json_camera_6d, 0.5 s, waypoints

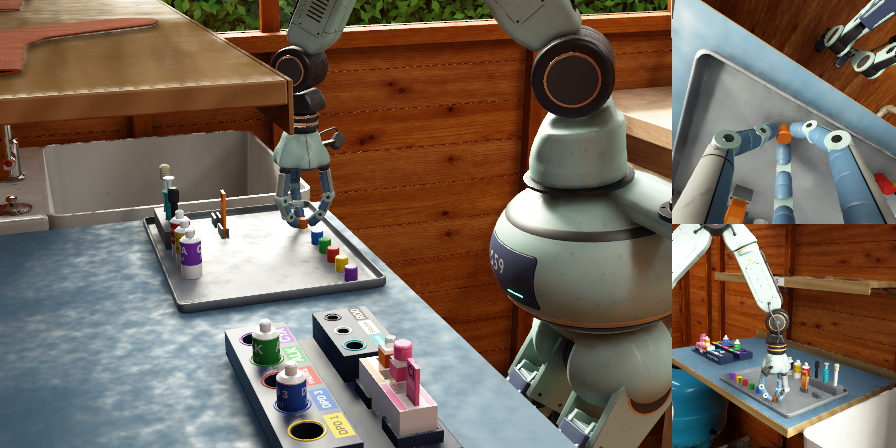R -57 -12 1580, 1 95 32, 31 30 -90, 17, tips 0 -16 147, 14 8 147, -15 9 147. Base. Camera 512, -1 -95 -32
{"arm": {"position": [-0.057, -0.012, 1.580], "rotation": [0.951, -0.103, 0.293, 0.311, 0.298, -0.903], "gripper": 0.017, "thumb": [0.000, -0.016, 0.147], "index": [0.014, 0.008, 0.147], "middle": [-0.015, 0.009, 0.147]}, "base": [0.000, 0.000, 0.000]}

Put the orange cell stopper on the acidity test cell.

{"arm": {"position": [-0.057, -0.012, 1.580], "rotation": [0.951, -0.103, 0.293, 0.311, 0.298, -0.903], "gripper": 0.000, "thumb": [0.000, -0.004, 0.141], "index": [-0.001, 0.000, 0.139], "middle": [-0.001, 0.000, 0.139]}, "base": [0.000, 0.000, 0.000]}
